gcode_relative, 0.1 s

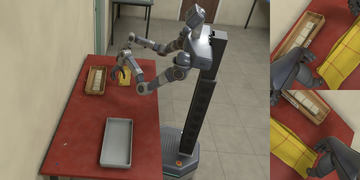R 559 -271 59, -30 -7 -95, 90 31 -30, 61, tips 15 9 125, 21 85 126, 4 85 126, -12 85 122, -27 87 109. L 531 -33 59, -31 0 -95, -95 10 30, 61, tips 15 -9 124, 21 -85 125, 4 -85 125, -13 -85 122, -27 -87 110. Base. Camera 122 1508 1135, 14 -79 -60, -97 -23 8

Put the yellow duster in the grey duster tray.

T1 G91 G1 X-1.7 Y0.5 Z-0.5 A1.1 B-1.3 C6.0 S61.1
T2 G91 G1 X-1.7 Y-0.7 Z0.5 A-0.8 B-1.5 C-6.1 S60.7
